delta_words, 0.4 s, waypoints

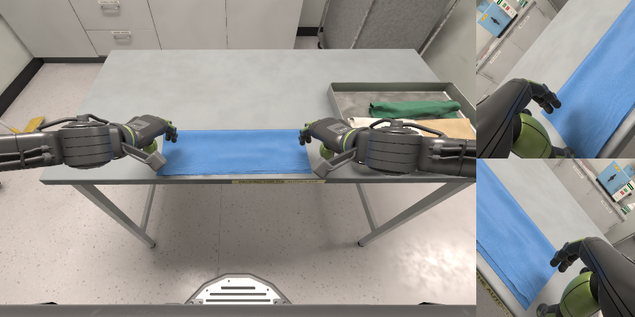R 183 455 336, 0 98 18, -35 -17 92, 56, tips 15 11 125, 24 82 125, 6 82 125, -10 40 66, -21 39 60. L -184 458 347, 0 99 17, -34 16 -93, 58, tips 15 -9 125, 24 -82 125, 6 -82 125, -10 -40 66, -21 -39 59. Base. Head 0 55. Camera 1328, 0 82 57, 100 0 0

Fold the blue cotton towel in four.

R left 2 up 38 away 8 tipnear 10 open 1t500500500i500500500m500500500r500500501l501500500 L up 38 away 7 tipnear 10 close 3t500497500i500499500m500501500r500500500l499500500 B500500500
